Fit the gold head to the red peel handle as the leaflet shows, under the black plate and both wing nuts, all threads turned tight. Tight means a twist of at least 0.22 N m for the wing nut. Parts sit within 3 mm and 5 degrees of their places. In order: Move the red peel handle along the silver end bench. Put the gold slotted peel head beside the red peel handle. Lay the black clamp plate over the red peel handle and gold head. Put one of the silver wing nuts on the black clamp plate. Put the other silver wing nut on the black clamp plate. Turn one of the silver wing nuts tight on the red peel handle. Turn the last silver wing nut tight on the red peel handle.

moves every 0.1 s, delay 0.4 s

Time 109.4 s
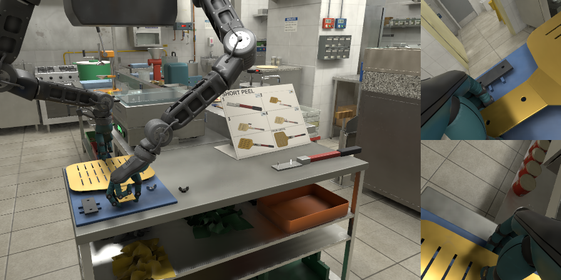C518 R395611542519584449471555579019t515538624i524571625m506572625r490540566e342522488 L437612458500600500589499545035t515479624i524428626m507429625r490459564e522509500

Rt500504498i500498500m500497500r500500499
Rt501507497i499496500m500495499r500500497
Rt501508497
Ri499496500m500496499r500500497
Ri500496499m500496499r500500497
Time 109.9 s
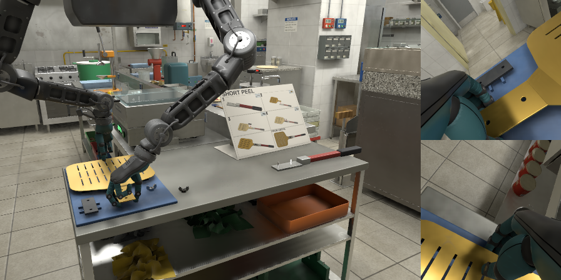C518 R395611542519584449471555579015t515542624i524571625m506572625r490540566e342522488 L437613458500600500589499545035t515479624i524428626m507429625r490459564e522509500

Rt500503499i500495499
R500500500r500500497
Rr500501497
R500500501
Rt500504499r500501497
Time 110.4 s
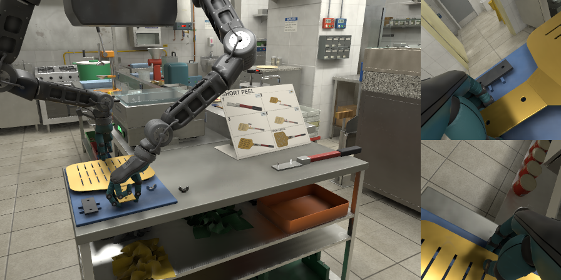C518 R395612542519584449471555578007t516547622i523569625m506569625r490540561e342522488 L437613458500600500589499545035t515479624i524428626m507429625r490459564e522509500

R500499501r500501498
hold
hold
L500499500
R500496500 L500495500
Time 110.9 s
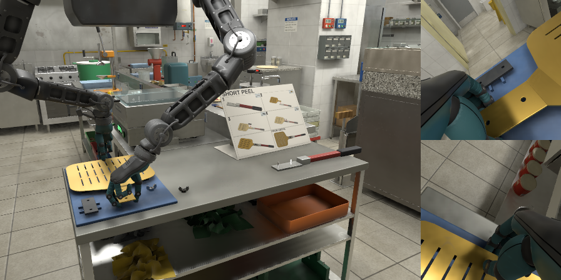C518 R395612542519584448471555578007t516547622i524569625m506569625r490542557e342522488 L437613458500600500589499545035t515479624i524428626m507429625r490459564e522509500

R500491500 L500491500
R500484500 L502484500500499500500
R501479500500499500500 L506479502500498500500
R505477499500496500500 L518477505500496500500
R510479497500493500500 L531480508500493500500
R514487494500490500500 L543487512500490500500
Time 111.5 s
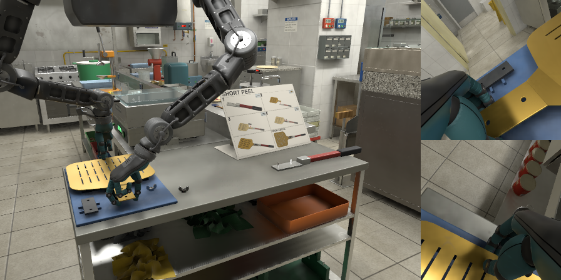C518 R395609542519584449471555578007t516547622i524569625m506569625r490542556e341522488 L437610458500600500589500545036t515479624i524427626m507429625r490459564e524508501

R516494493500488500500 L548494515500488500500
R517498493500487500500 L551498517500488500500
R519499492500488500500 L551500518500488500500
R519500490500488500500 L551500518500487500500
R519500489500488501500 L551500519500487500500
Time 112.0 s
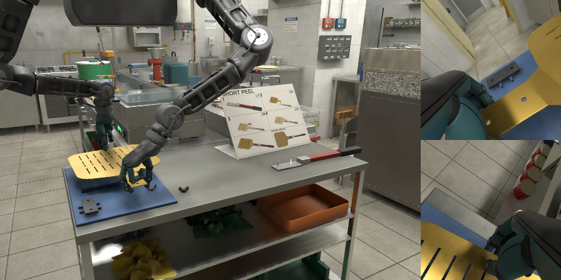C518 R398601541524584450464555576007t516547622i524569625m506569625r490542556e340522486 L448601461501600500585500553036t515479624i524427626m507429625r490459564e537506510

R520500489500487501500t499503499m500496499r500501499 L550500520500487500500
R522500488500487500500 L551500520500487500500
R522500487500487500500 L550500521500487500500
R523499486500487500500m500496498 L549500522500487500500
R525499486500487500500 L549499523500487500500
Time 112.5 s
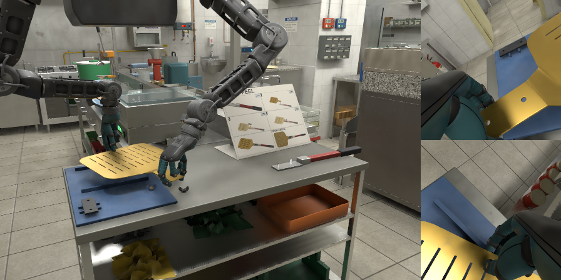C518 R409600536534584457447555565007t516547622i524569625m506569625r490542556e348526482 L477601471501600500569500572036t515479624i524427626m507429625r490459564e553502538

R526500485500487500500 L549500523500487500500
R527500484500487500500 L549500523500486500500
R528500483500486501500 L548500524500486500500
R529500482500486501500 L548500526500486500500
R532500482500486500500 L548500527500486500500
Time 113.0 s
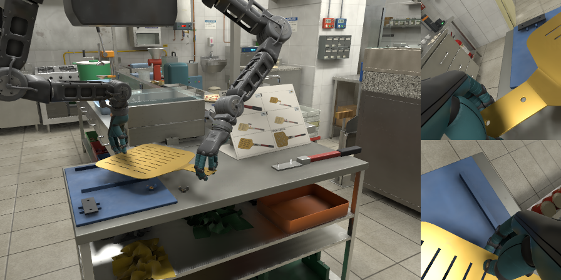C518 R421600530544583466434555551007t516547622i524569625m506569625r490543556e356529477 L502601482500600500551500586036t515479624i524427626m507429625r490459564e558495559

R533500481500486500500 L547500527500486500500
R534499481500486500500 L546499527500486499500
R536499480500486501500e526502489 L546499528500485499500
R537500479500486501500e527501490 L545500529500485500500
R539500480500486500500 L544501529500486500500
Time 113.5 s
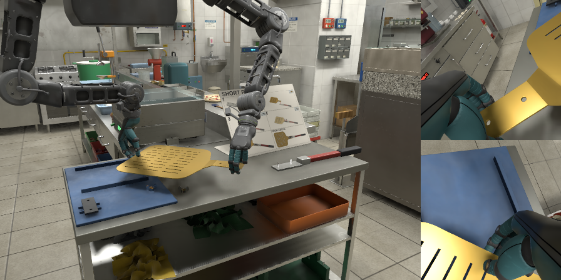C518 R436601521551583478424555534007t516547622i524569625m506569625r490543555e368532471 L526602494500600500529500596036t515479624i524427626m507429625r490459564e558487576

R539502479500486500500 L542502527499486500500
R542503479500485500500 L541503527499485499500
R545505479500485501500 L541506529500484499500
R548506478500484501500 L542507529500484500500
R549507478500484500500 L541507529500484500500
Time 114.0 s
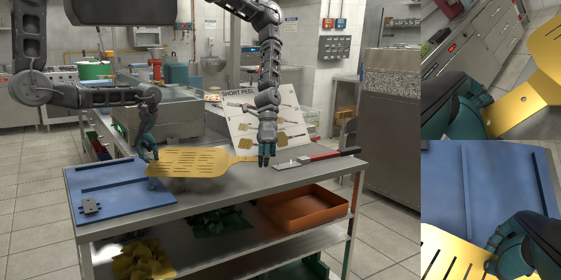C518 R455601512554583491418555514007t515547622i524569625m506569625r490543555e382532465 L549602509500600500504500600036t515479624i524427626m507429625r490459564e554482588

R548507479500485500500 L538507528500485500500
R545506481500487500500 L533506526500486499500
R539504484500489500500 L528504521500488499500
R531502487500491500500 L522503517500491499500
R521501491500493501500t501503499 L515502511500494500500
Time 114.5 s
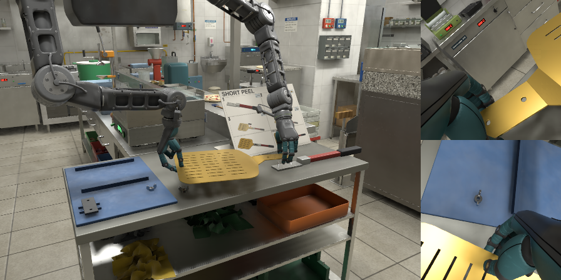C518 R478604502555583506417555491007t515547622i524569625m506569625r490543555e401529460 L570605524500600500476500597036t515479624i524427626m507429625r490459564e548483596

R515500494 L510501508500496500500
R509500496500497500500 L507499505500497500500
R508499497 L505499504500497499500
hold
L501500500500500500500
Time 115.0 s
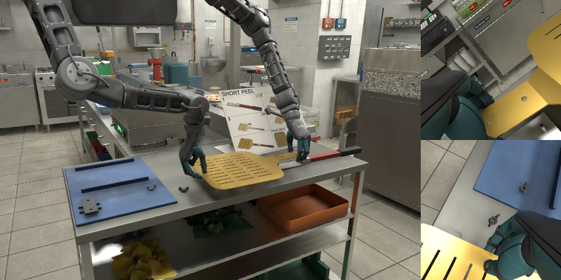C518 R495606495553584515419555478007t515547623i524569625m506569625r490543555e414525461 L581607533500600500460500592036t515479624i524427626m507429625r490459564e546485598

R500500500499499501500 L500500500
hold
R500499500
hold
hold
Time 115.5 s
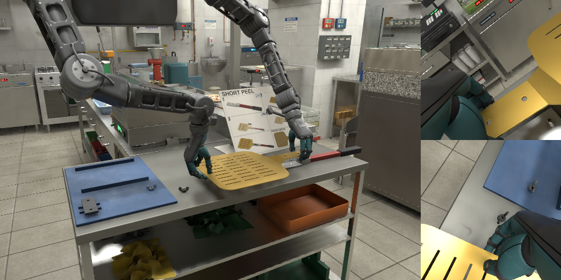C518 R497606495553583516420556477007t515547623i524569625m506568625r490543555e415524461 L583607534500600500458500591036t515479624i524427626m507429625r490459564e545485598

hold
R495500505 L496499504
R491500509500501500500e491505504 L491499508
R487503512 L488503512
R489507511 L489507511
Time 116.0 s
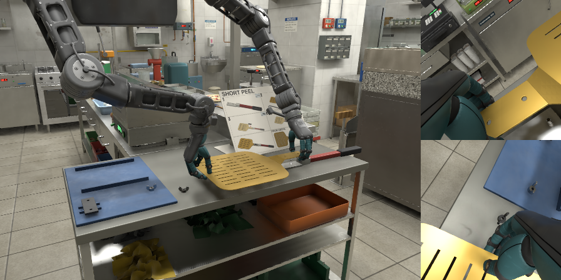C518 R497606495553583516420555475007t516547623i524569625m506568625r490543555e416524461 L583607534500600500458500591036t515479624i524427626m507429625r490459564e545485598

R493512507 L493512506
R496514504 L497514503
R498512502 L499512501
R499507501 L500507501
R500503501 L500503501
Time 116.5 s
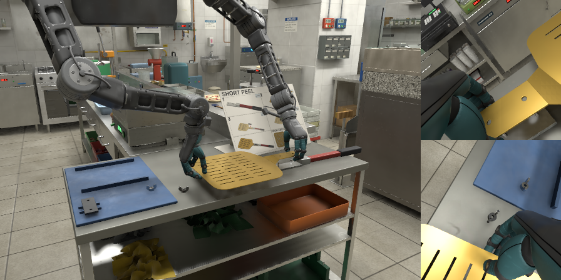C518 R492609499553583516420555476007t515547623i524569625m506568625r490543555e412526463 L578610539500600500458500591036t515479624i524427626m507429625r490459564e541487602

Rt502504498m500497499
hold
hold
hold
hold
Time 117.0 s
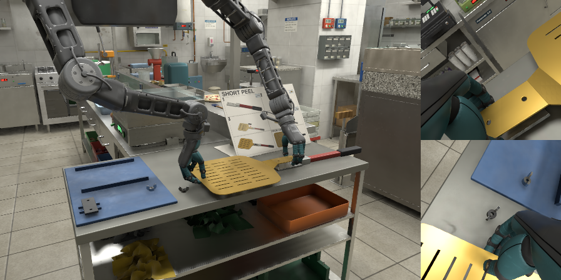C518 R492613500553583516420555476007t516547622i524569625m506569625r490543555e413527465 L578614539500600500458500591036t515479624i524427626m507429625r490459564e540490601

hold
L500500500500501500500
R500500500
L501500500
L500501500
R500500500 L500502500
L500502500
Rt501503499i499495499 L500502500
Rm500496499 L500502500
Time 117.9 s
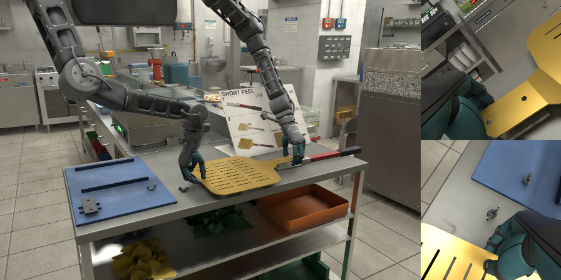C518 R492613500553583516420555476007t516547622i524569625m506569625r490543555e413527465 L578614539500600500459500591036t515479624i524427626m507429625r490459564e540490600

hold
Rt501504499
hold
hold
hold
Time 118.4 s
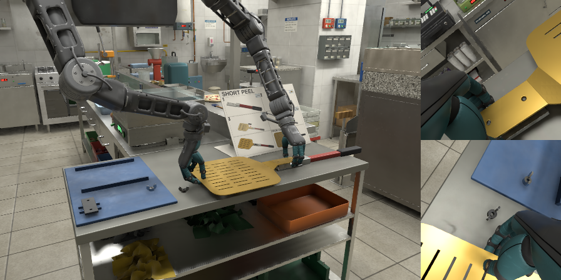C518 R492613500553583516420555476006t516547622i523568625m506568625r490543555e413527465 L578615539501600500459500591036t515479624i524427626m507429625r490459564e540491600

L500501500t500499500i500501500
Lt501500500i500501500
Lt500502500i500498500m500498500
Lt500504500i500495500m500495500
Lt500506500i500493500m500492501
Lm500491501r500500501
Lt500503500i500498500m500493501
Rt500504499i500495499m500495499 Lt499500500m500498500r500500501
Rm500496499 Lt500499500m500501500
L500501500
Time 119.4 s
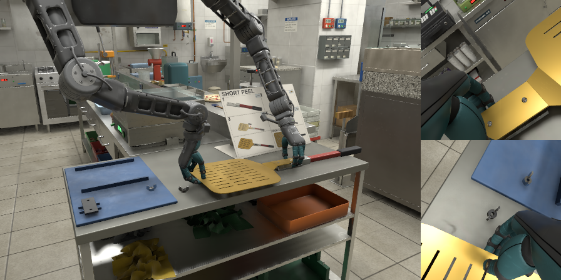C518 R492613500553583516420555476006t516547622i523568625m506568625r490543555e413527465 L578615539500600500459500591047t515485625i524422626m507423625r490459564e540492600

L500503500r500500501
L500504500
L500503500
hold
hold
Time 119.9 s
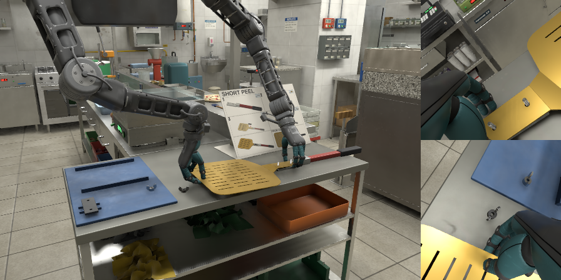C518 R492613500553583516420555476004t516548623i524567625m506567625r490543555e413527465 L578615539500600500459500591049t515485625i524421626m507421625r490459565e540492599

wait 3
R500500500t500502499i500497499m500498499 Lt500506500i500495500m500495500
Rt500499500i500499500m500499500
Rt500498500i500502500m500502500
R500500500t500496500i500504500m500504500
Rt499481501i500511499m500511499r500499502
Rt499477501i500513499m500513499r500498506
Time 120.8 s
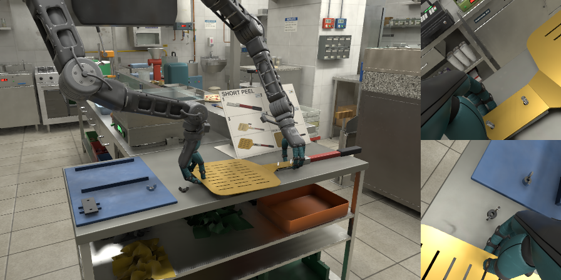C518 R492613500553583516420555476005t516548623i524568625m506567625r490543555e413527465 L578616539500600500459500591054t515488625i524418626m507419625r490459566e539493599

Rt499480501i499511499m500511499r500498508
Ri500505500m500506499r500498506
Rt500495500m500501500r500499505
R498500500
R498499499i500501501m500499501
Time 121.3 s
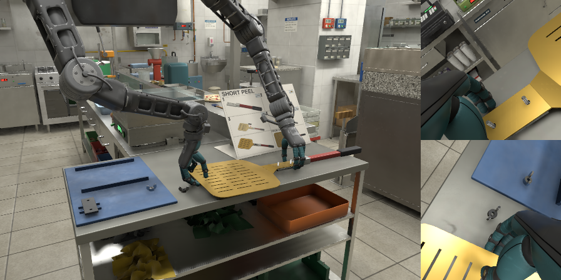C518 R492613500553583516420555476036t515529624i524580625m506580625r490541559e413527465 L578616539500600500459500591060t515491625i524416626m507416625r490459566e539493599

R497499499t500499501m500498501
R496499498m500494501
R495500497m500492500 L500499500
R493499496i500499500m500492500 L500497500
R492498496i500498500 L500493500
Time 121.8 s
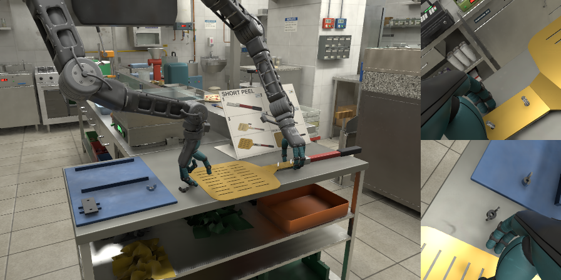C518 R492613500553584516420555476046t515522624i524582625m506582625r490540566e412527464 L578616539500600500459500591060t515491625i524416626m507416625r490459566e539493599

R492494496i500497500m500498500 L500488500
R493488497i500494500 L500484500
R495483498i500492500 L500482500
R496482498 L500483500
R497485499 L499488500
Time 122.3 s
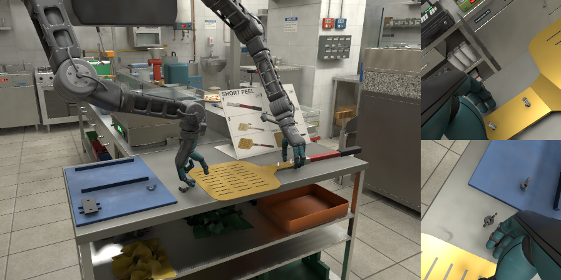C518 R488612498553584516420555476041t515521625i523581626m506573626r490540566e409527461 L578615539500600500459500591060t515491625i524416626m507416625r490459566e540490600

R499492499 L500494500
hold
hold
hold
hold
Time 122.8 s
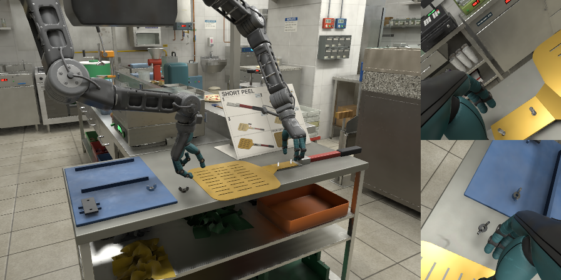C518 R486604497553583516420555476037t515521625i523572626m506573626r490540566e406527458 L578607539501600500459500591060t515491625i524416626m507416625r490459566e541484603

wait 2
Lt500502500i499496500m499504499
Lt500509501i496489501m498518490
Lt500516500i494483499m499537469
Lt500518498i494484497m500534460
Li494490497m502520462
hold
Li498498500
